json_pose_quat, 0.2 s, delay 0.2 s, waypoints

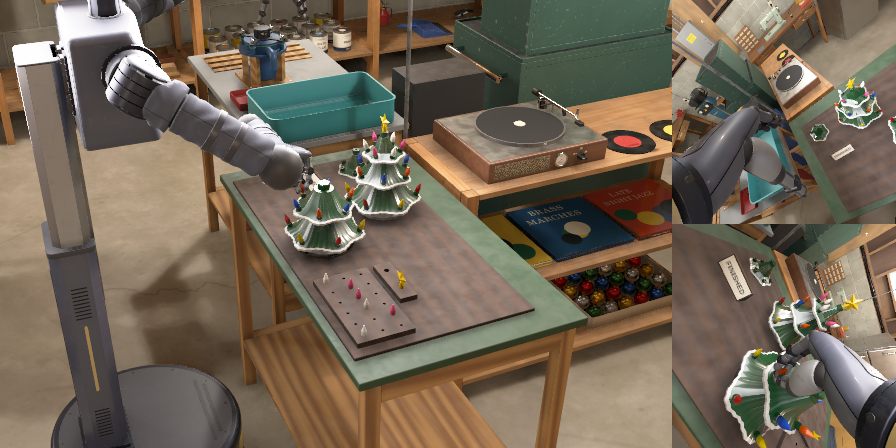R 469 -32 950, 18 -29 -94, 90 43 4, 3, tips 15 37 125, 24 54 126, 6 57 125, -10 42 57, -21 42 52. L 520 241 1308, 0 0 -100, -100 0 0, 96, tips 15 12 123, 21 -106 124, 4 -106 125, -13 -107 122, -28 -104 102. Base. Camera -143 -1928 2037, 30 80 -52, 94 -35 -1
{"right": {"position": [0.469, -0.032, 0.950], "rotation": [0.157, 0.527, 0.832, -0.074], "gripper": 0.003, "thumb": [0.015, 0.037, 0.125], "index": [0.024, 0.054, 0.126], "middle": [0.006, 0.057, 0.125], "ring": [-0.010, 0.042, 0.057], "little": [-0.021, 0.042, 0.052]}, "left": {"position": [0.520, 0.241, 1.308], "rotation": [0.000, 0.707, -0.707, 0.000], "gripper": 0.096, "thumb": [0.015, 0.012, 0.123], "index": [0.021, -0.106, 0.124], "middle": [0.004, -0.106, 0.125], "ring": [-0.013, -0.107, 0.122], "little": [-0.028, -0.104, 0.102]}, "base": [0.000, 0.000, 0.000]}

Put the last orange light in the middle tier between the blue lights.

{"right": {"position": [0.469, -0.034, 0.946], "rotation": [0.153, 0.530, 0.831, -0.070], "gripper": 0.000, "thumb": [0.016, 0.045, 0.122], "index": [0.023, 0.051, 0.124], "middle": [0.006, 0.054, 0.124], "ring": [-0.010, 0.043, 0.057]}, "left": {"position": [0.521, 0.241, 1.308]}}
